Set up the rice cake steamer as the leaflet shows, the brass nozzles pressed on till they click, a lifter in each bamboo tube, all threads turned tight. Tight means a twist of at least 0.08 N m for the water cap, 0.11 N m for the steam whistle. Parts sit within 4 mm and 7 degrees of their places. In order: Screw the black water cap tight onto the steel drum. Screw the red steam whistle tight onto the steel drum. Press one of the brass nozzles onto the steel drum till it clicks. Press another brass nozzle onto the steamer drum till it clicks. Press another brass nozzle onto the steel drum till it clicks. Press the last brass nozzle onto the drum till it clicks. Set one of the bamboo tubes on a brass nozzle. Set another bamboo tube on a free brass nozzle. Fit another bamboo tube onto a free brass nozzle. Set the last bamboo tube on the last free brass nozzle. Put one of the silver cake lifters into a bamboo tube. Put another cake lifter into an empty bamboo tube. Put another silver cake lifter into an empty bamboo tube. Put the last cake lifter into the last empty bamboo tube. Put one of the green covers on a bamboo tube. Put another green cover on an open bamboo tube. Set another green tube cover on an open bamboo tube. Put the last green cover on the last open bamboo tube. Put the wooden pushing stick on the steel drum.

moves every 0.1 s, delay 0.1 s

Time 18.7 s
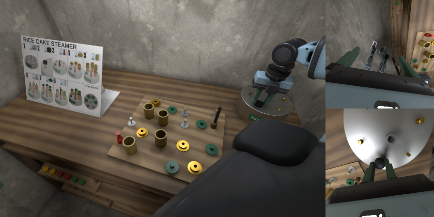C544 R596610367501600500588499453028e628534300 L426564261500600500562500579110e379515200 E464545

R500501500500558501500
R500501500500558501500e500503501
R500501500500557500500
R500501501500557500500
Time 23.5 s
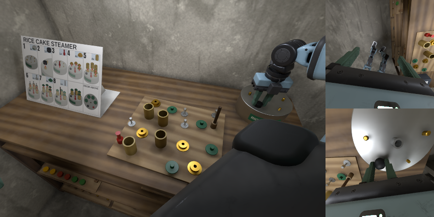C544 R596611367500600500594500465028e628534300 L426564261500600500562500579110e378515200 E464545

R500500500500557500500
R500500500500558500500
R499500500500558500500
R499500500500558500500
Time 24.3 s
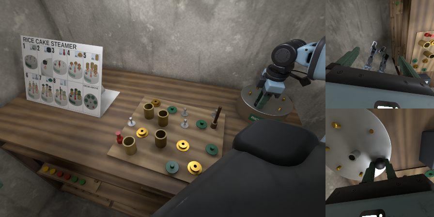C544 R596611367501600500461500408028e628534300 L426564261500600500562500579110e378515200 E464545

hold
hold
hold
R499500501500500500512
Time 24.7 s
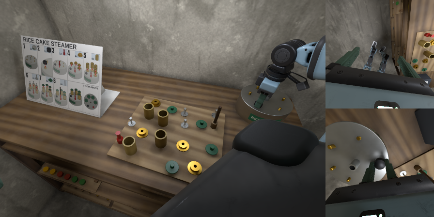C544 R596611367501600499435500424028e628534300 L426564261500600500562500579110e378515200 E464545

hold
hold
R501500500
R501500500500487500500
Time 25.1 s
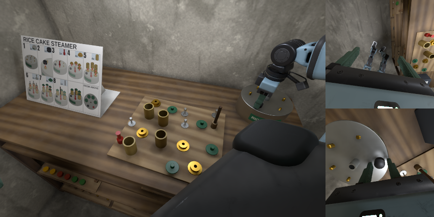C544 R596611367501600499435500424040e628534300 L426564261500600500562500579110e379515200 E464545

R501500500500464500500
R500500500500448500500
R500500500500443500500
R500500500500442500500e501503499
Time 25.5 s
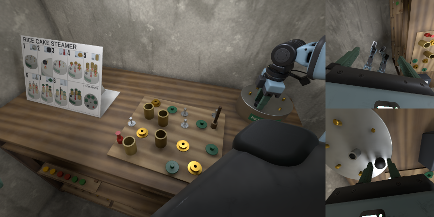C544 R596611367501600500496500400040e628534300 L426564261500600500562500579110e379515200 E464545

R500500500500442500500
R500500500500442500500
R500500499499442500500
R500500500500442500500
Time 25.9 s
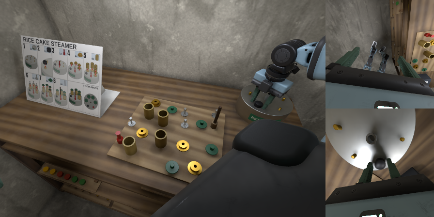C544 R596611367501600500573499432040e628534300 L426564261500600500562500579110e379515200 E464545

R500500500500442500500
R500500500500442500500
R500500500500442500500e500504501
R500500500500442500500
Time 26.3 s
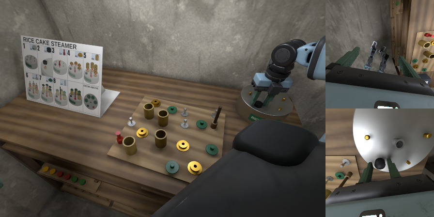C544 R596611367500600500600500500040e628534300 L426564261500600500562500579110e379515200 E464545

R500500500500442500500
R500500500500443500500
R500500500500443500500
R500500500500442500500
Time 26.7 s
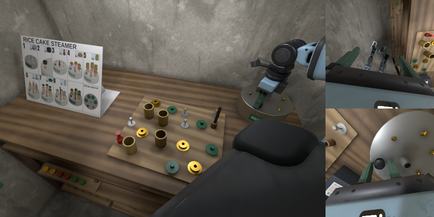C544 R596610367500600500565500576040e628535300 L426564261500600500562500579110e379515200 E464545

R500500500500442500500e501504499
R500500500500455500481
R500500500500478500500
R500500500500494500500
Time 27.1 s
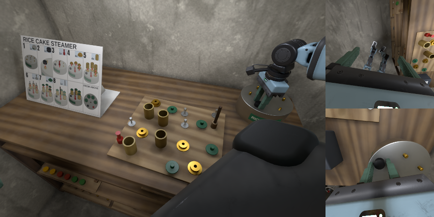C544 R596610367500600499498501600029e629535300 L426564260500600500562500579110e379515200 E464545

hold
R500500501500513500500
R500500501500536500500
R500500501500552500490
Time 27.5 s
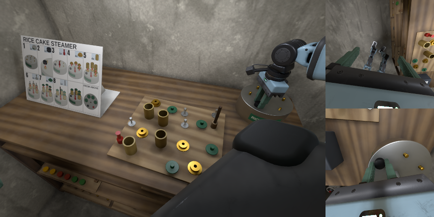C544 R596610367500600499511501599028e628535300 L426564261500600500562500579110e379515200 E464545

R500500500500558500500
R500500500500558499500
R500500500500558500500
R500500501500558500500
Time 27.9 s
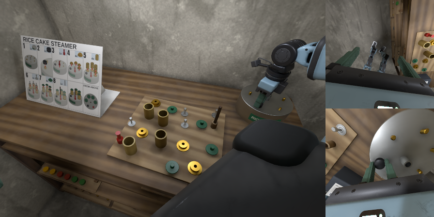C544 R596611367500600499582500557028e628534300 L426564260500600500562500579110e379515200 E464545

R500500501500558500500e501503499
R500500501500558500500
R500500500500558500500
R500500500500558500500
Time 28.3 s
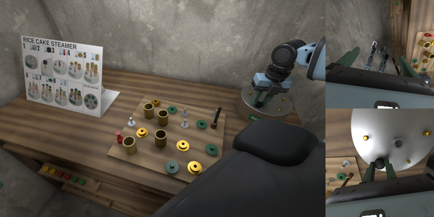C544 R596611367500600499597500475028e628535300 L426564261500600500562500579110e378515200 E464545

R500500500500558500500
R500500500500558500500
R500500501500558500500
R500500501500558500500e500504501
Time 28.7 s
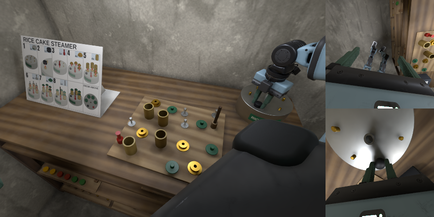C544 R596611367500600500534500406028e628534300 L426564261500600500562500579110e378515200 E464545

R500500501500558500500
R500500500500558500500
R500500500500559500500
R500500500500547500500
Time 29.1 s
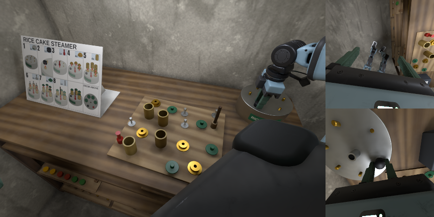C544 R596611367500600500463500407030e628534300 L426564261500600500562500579110e378515200 E464545

R500500500500525500500
hold
hold
R500500500500501500512
